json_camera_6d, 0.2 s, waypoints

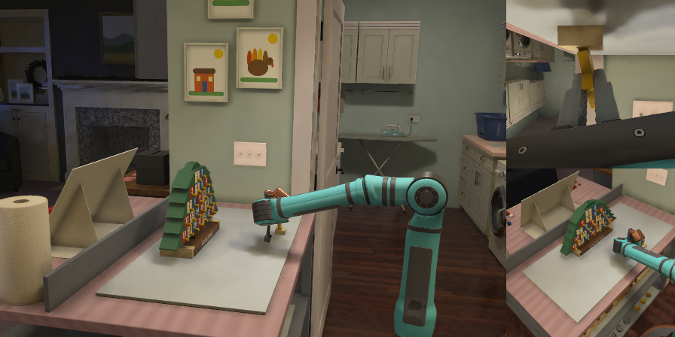R 100 208 1944, 27 24 93, -96 16 23, 10. Base. Camera 638, 2 -98 -19
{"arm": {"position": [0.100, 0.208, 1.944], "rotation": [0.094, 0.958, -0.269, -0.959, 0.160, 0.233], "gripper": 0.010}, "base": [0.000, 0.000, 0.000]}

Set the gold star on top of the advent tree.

{"arm": {"position": [0.099, 0.195, 1.941], "rotation": [0.092, 0.959, -0.268, -0.960, 0.157, 0.233], "gripper": 0.006}, "base": [0.000, 0.000, 0.000]}
